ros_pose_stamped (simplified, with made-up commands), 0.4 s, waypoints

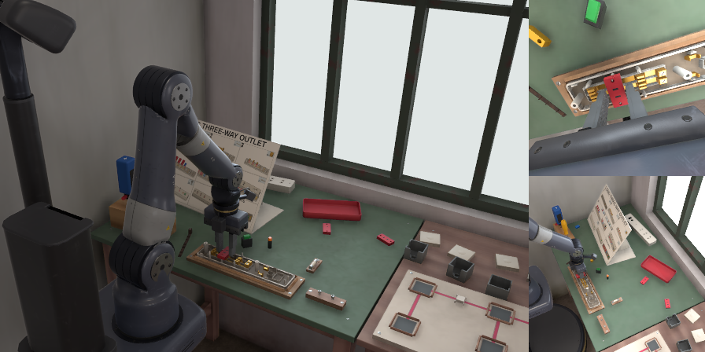R 354 -27 50, 0 0 -100, -1 -100 0, 29. Base. Camera -666 -685 882, 79 42 -45, 48 -87 3
pose: {position: {x: 0.3544, y: -0.0270, z: 0.0499}, orientation: {x: -1.000, y: 0.006, z: 0.002, w: 0.001}}
gripper: {position: 0.0289}
base: {forward: 0.0000, left: 0.0000, turn_left: 0.000}

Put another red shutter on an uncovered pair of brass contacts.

pose: {position: {x: 0.3949, y: -0.0497, z: 0.0766}, orientation: {x: -1.000, y: -0.019, z: 0.001, w: 0.001}}
gripper: {position: 0.0409}
